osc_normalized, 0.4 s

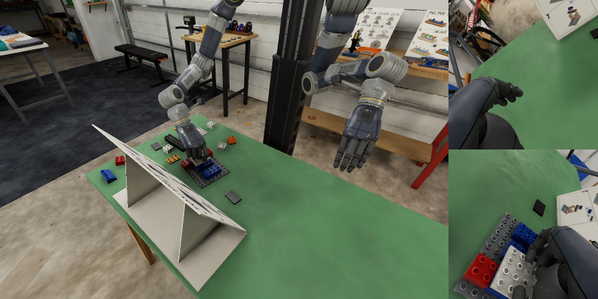R 466 -56 35, 0 0 -100, 20 98 0, 21, tips 16 22 106, 17 71 108, 6 44 74, -10 40 66, -21 39 60. L 289 371 165, 0 0 -100, -99 -11 0, 96, tips 15 12 123, 21 -106 124, 4 -106 125, -13 -107 122, -28 -104 102. Base. Camera 855 416 563, -58 -51 -63, -65 76 -2

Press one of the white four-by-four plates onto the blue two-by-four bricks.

[-0.014, -0.007, -0.057, -0.010, -0.001, 0.001, 0.56, 0.000, 0.000, 0.000, 0.000, 0.000, 0.000, 0.000, 0.000, 0.000, 0.000, 0.000, 0.000, 0.000, 0.000, 0.000, -0.002, 0.000, 0.001, 0.000, 0.000, 0.000, -1.00, 0.000, 0.000, 0.000, 0.000, 0.000, 0.000, 0.000, 0.000, 0.000, 0.000, 0.000, 0.000, 0.000, 0.000, 0.000, 0.000, 0.000, 0.000]
